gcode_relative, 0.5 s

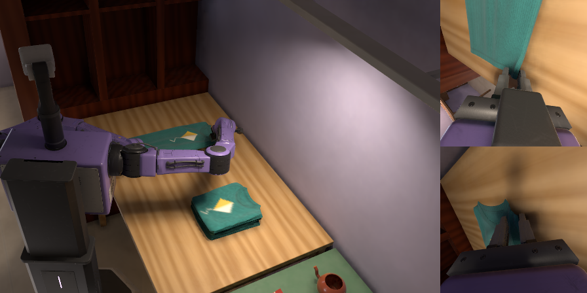R 539 -558 809, 55 11 -82, -75 -36 -55, 25. L 358 -163 811, 50 24 -83, -75 -37 -55, 22. Base. Camera -1060 -436 2119, 76 -7 -64, -2 -100 8

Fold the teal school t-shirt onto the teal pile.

T1 G91 G1 X-15.6 Y-7.9 Z23.7 A-2.9 B7.5 C-0.2 S34.7
T2 G91 G1 X-15.5 Y-8.1 Z23.2 A-3.7 B7.5 C-0.3 S34.4
